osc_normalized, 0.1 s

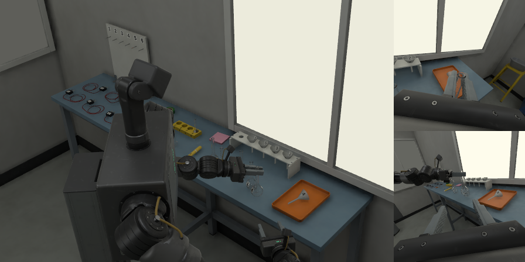R 438 169 162, -14 99 -5, 99 14 0, 60. L 433 448 197, 97 9 -22, 9 -100 0, 13. Camera 255 -1167 1444, -3 84 -54, 100 -1 -7

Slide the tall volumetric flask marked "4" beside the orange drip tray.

[0.000, 0.000, 0.000, 0.000, 0.000, 0.000, -0.08, 0.023, 0.117, -0.009, 0.000, 0.000, 0.053, 0.84]
